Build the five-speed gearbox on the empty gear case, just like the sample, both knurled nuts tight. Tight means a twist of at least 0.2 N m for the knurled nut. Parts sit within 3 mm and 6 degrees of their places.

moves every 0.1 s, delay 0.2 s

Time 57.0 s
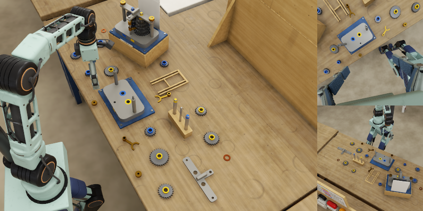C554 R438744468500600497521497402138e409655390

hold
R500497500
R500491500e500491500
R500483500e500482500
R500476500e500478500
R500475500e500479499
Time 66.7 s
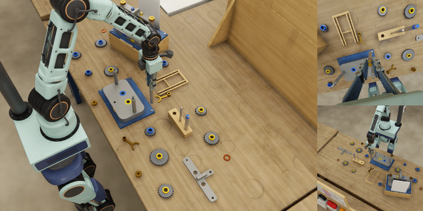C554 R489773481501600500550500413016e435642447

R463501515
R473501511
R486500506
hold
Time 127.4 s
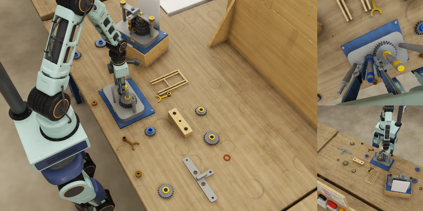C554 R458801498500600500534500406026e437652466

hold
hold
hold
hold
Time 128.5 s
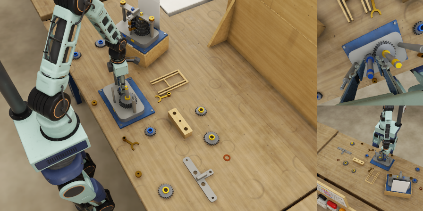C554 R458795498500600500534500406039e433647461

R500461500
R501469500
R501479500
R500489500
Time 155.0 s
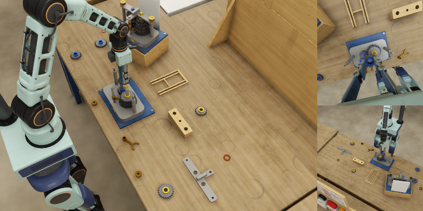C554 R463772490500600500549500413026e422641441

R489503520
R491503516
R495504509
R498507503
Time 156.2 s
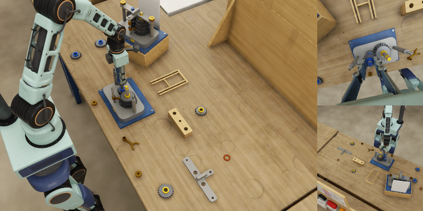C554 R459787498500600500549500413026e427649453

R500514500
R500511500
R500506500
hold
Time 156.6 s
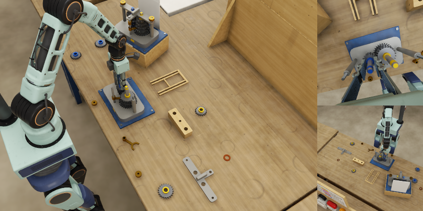C554 R459795498500600500549500413026e430653457

hold
R500502500499500500513
hold
R500502499500500500500
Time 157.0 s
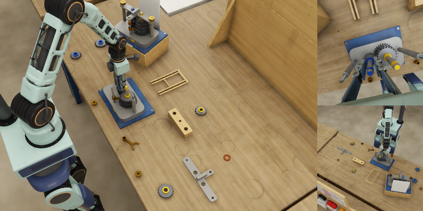C554 R459796498500600500549500413026e430653458

hold
hold
R499502500
hold
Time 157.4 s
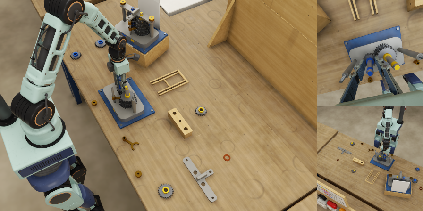C554 R459796498500600500549500413038e430653457

hold
hold
R500488500500500500503
R500472499
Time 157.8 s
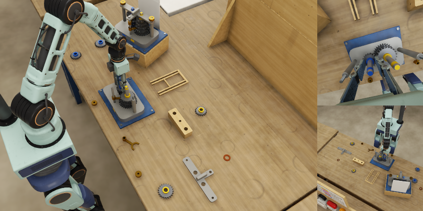C554 R459796498500600500549500413038e430653458

R500457498
R502453493
R509464478
R516480461
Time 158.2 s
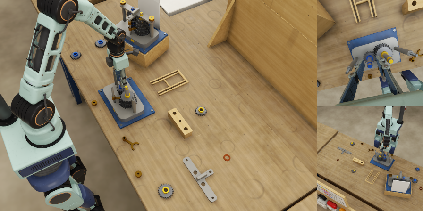C554 R459782497501600500549500413042e424645448

R520492451
R521497450
R521500449
R521501450
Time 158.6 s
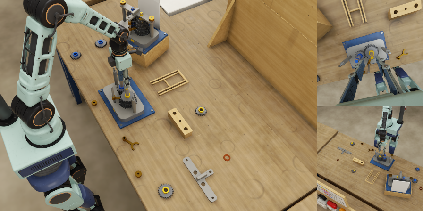C554 R466774480501600501549500413042e423640436

R521503449
R521506451
R520511451
R520515452
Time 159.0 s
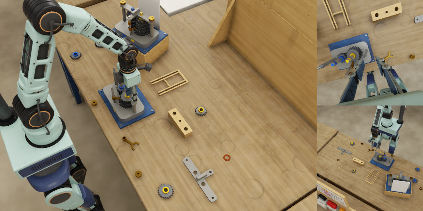C554 R475775458501600500549500413042e426639428

R519517453
R520518453500500500500
R520518453
R520518453
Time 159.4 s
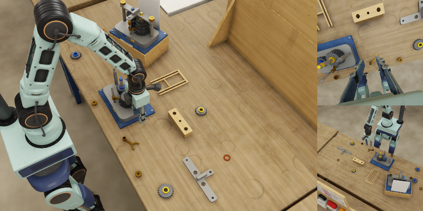C554 R485783434500600500549500413042e435642423

R520519452
R520519453
R520519452
R520518453
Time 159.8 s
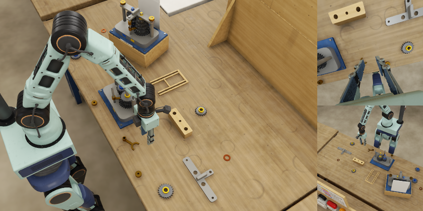C554 R493790416500600500549500413042e446647414

R520518453
R519518454
R519519453
R519518454
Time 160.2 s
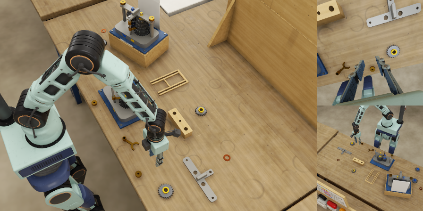C554 R502799393500600500549500413042e456655403

R516515462
R511510473
R506505486
R502501496
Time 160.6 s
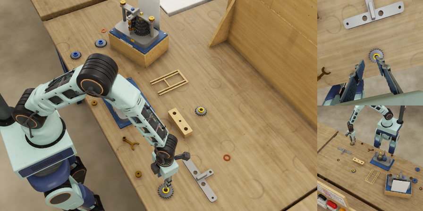C554 R509806376500600500549500413042e462664392

hold
hold
R500509498
R501518496
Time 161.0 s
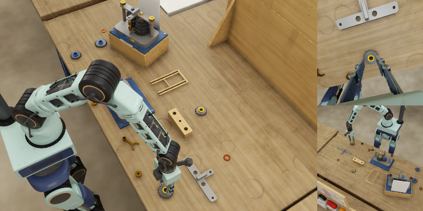C554 R510806375500600500549500413042e462664392

R501520497
R500517499
R500511500
R500506500
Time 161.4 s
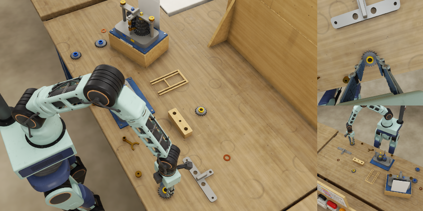C554 R510813374500600500549500413042e466669390

hold
hold
R500500501500500500460
R500500500500500500460
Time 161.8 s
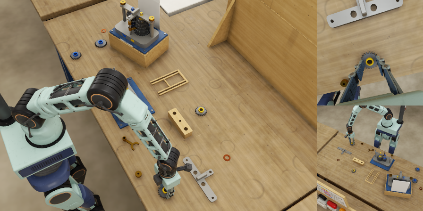C554 R510815374500600500549500413042e466670390

R500500500500500500460
hold
hold
hold
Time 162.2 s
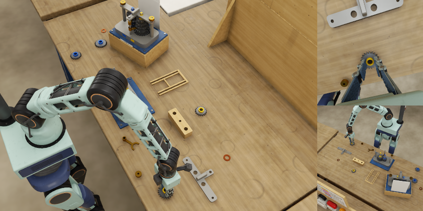C554 R510815374500600500549499413026e466670390

hold
hold
R498488505
R495477512500499500500
R490472526
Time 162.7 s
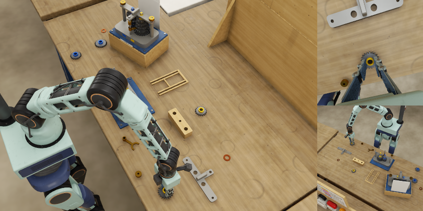C554 R510814375500600500549500413026e465669390

R485474539500498501500
R483476545500498501500
R483477546501498501500
R482478546501498501500e481480529
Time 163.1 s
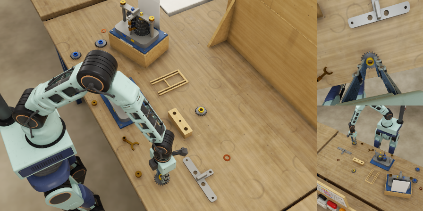C554 R503801392501600499551499414026e458658401

R483478546500498501500
R483478547500498500500
R483479545500498500500
R482479546
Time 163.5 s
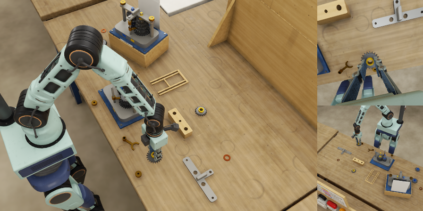C554 R496793410500600499554499416026e449649413

R483479546501498501500
R482478546501498501500
R483478546500498500500
R482478546500498500500
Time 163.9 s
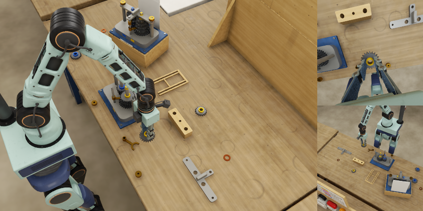C554 R489784430500600500556500417026e437643422

R482478547500498501500
R483480546500498501500
R483483547501498500500
R482488549501498500500
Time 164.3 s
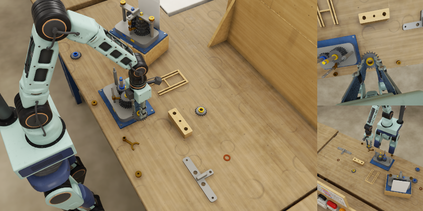C554 R481774450500600499558499419026e427639427

R483493547500498500500
R485498540500498500500
R489500530
R494500515
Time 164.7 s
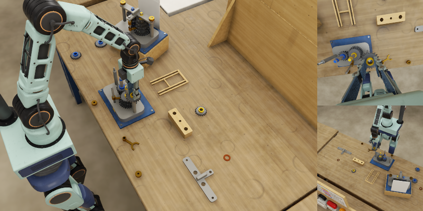C554 R474771470500600499561499420026e424639433

hold
hold
hold
R494501511
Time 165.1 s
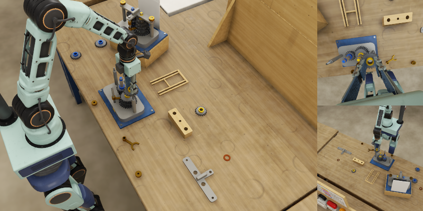C554 R472771474500600500561500421026e424640434

R488503521
R485504524
R487503520
R493504512
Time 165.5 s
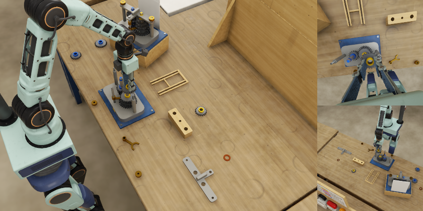C554 R468773481500600499561499421026e424641438

R498506504
R500507500
R500508499
R500516500
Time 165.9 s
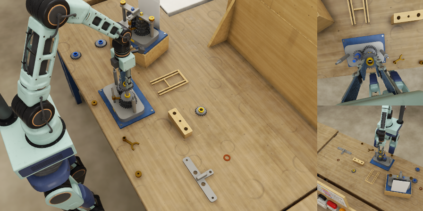C554 R466775484500600500561500421026e424642440

R500524500
R500527500
R499525500
R499519500
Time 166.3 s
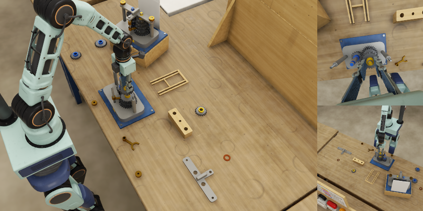C554 R466786484500600500561500421026e429646445

R499513500
R500506500
hold
hold
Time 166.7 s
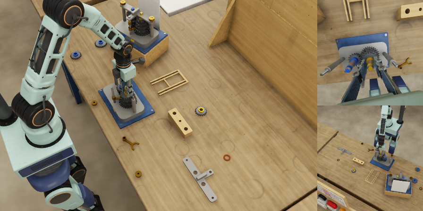C554 R466791484500600500561500421026e432648448

R500501500500500500513
hold
hold
hold
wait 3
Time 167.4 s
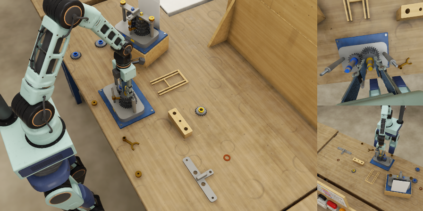C554 R466791484500600500561500421033e432649448

hold
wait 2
R500488500500500500503
R499474501
R495463505
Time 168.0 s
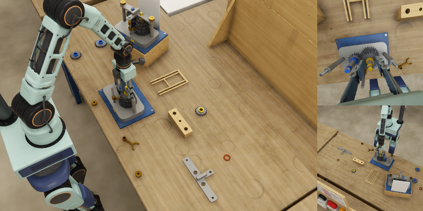C554 R466789484500600500561500421041e431648447

R489462513
R479475524500501500500
R470489534
R466498539499502501500
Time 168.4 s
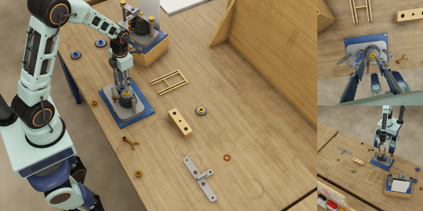C554 R459775492501600501560500420042e422642442

R465500540
R465501539500502500500
R465502539
R466506539501502500500
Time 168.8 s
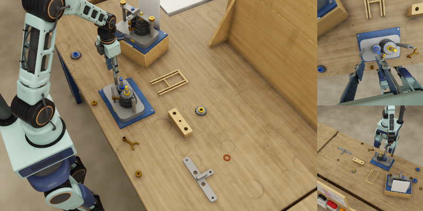C554 R446774507500600499558499419042e418644450

R467511538
R468515537500502500500
R468518537
R468520536501501500500
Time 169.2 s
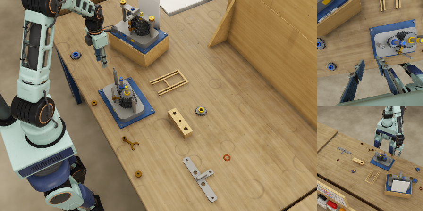C554 R431779523500600499556499417042e413650461

R468521536501502500500
R468521536
R468521536501502500500
R469520535
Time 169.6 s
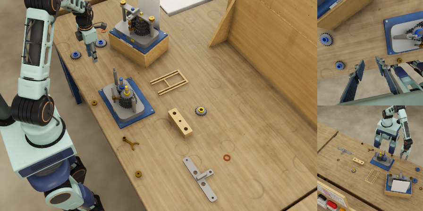C554 R417787539500600499554499416042e408660475

R469520535501501500500
R469521536501502500500
R469521536
R469520536502501501500
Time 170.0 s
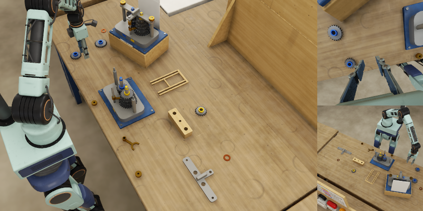C554 R403796554501600499552499414042e401673486

R470519534502501501500
R475516528501501500500
R482512520501501500500
R491506511
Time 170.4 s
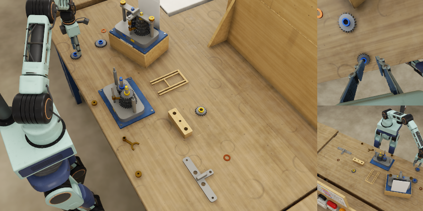C554 R391804569500600499550499413042e394689494

hold
hold
hold
hold
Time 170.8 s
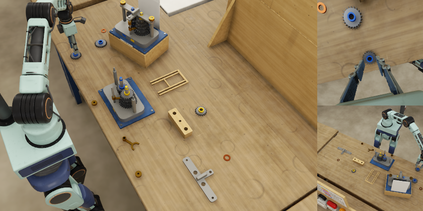C554 R388806571500600500550500413042e393692496

hold
hold
R501500501
hold
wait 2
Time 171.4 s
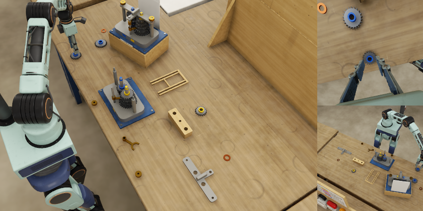C554 R389806572500600500550500413042e393692496

R498509500
R497518500
R497521500
R499517500
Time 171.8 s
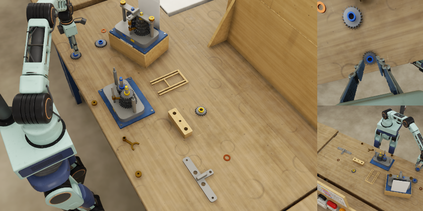C554 R388810572500600500550500413042e393695496

R500511500
R500505501
R500502500
hold
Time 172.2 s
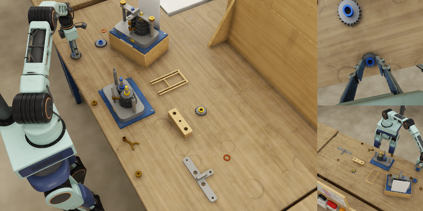C554 R388815572500600500550500413042e392698497

hold
R500500500500500500460
R500500500500500500460
R500500500500500500461
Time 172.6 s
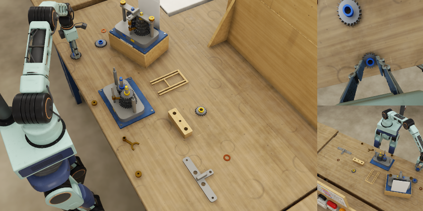C554 R388815572500600500550500413039e392698497

hold
hold
hold
hold
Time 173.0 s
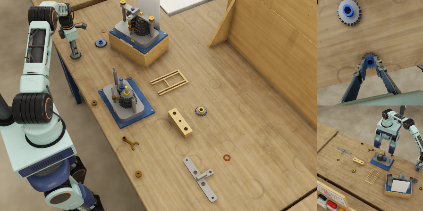C554 R388815572500600501550501413026e392698497

hold
R503488497
R509476492499501500500
R520469482
R529471472499502500500
R533473469500502500500
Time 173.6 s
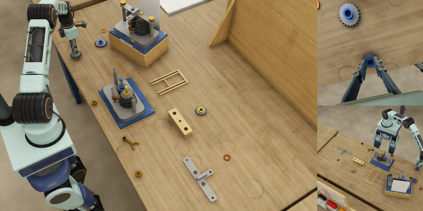C554 R390809569500600500549500413026e395689494

R535473468500502500500
R535474468499502500500
R535474467498502500500
R534474467499502500500
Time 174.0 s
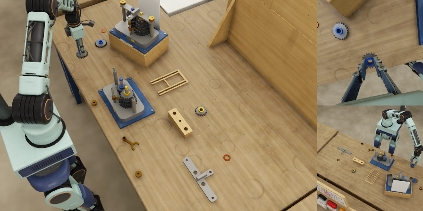C554 R405797556500600501546501411026e403671485

R534474468499502500500
R534475468499502500500
R535475468499502500500
R535474468499502500500
